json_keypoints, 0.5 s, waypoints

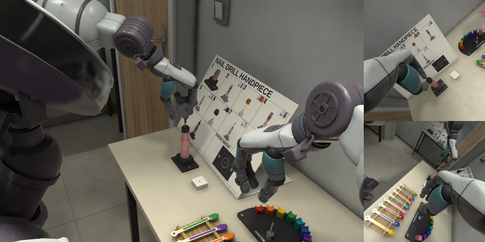R 543 -65 197, 1 0 -100, 0 100 -1, 17, tips 21 39 153, 34 77 155, 9 77 154. L 593 292 184, -1 0 -100, -94 34 1, 4, tips 21 -40 153, 24 -75 154, 9 -54 93. Camera 155 -376 628, 48 72 -51, 84 -55 1
{"right": {"points": [541.8, -64.2, 316.6, 542.7, -83.4, 196.7, 542.6, -46.2, 196.5], "thumb": [21.3, 39.4, 153.3], "index": [33.9, 76.8, 154.5], "middle": [8.6, 77.2, 154.5]}, "left": {"points": [594.0, 292.2, 304.1, 581.2, 295.9, 184.2, 603.8, 287.6, 184.0], "thumb": [20.8, -40.1, 153.0], "index": [23.8, -74.8, 154.2], "middle": [8.9, -54.5, 92.9]}}

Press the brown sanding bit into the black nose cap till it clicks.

{"right": {"points": [542.2, -63.7, 316.3, 543.1, -83.1, 196.4, 543.0, -45.7, 196.2], "thumb": [21.4, 39.2, 153.3], "index": [33.9, 77.6, 154.6], "middle": [8.6, 77.6, 154.4]}, "left": {"points": [594.9, 292.8, 295.1, 580.9, 297.0, 175.3, 605.1, 288.2, 174.9], "thumb": [20.9, -39.9, 153.0], "index": [23.0, -77.1, 155.5], "middle": [8.9, -54.5, 93.0]}}
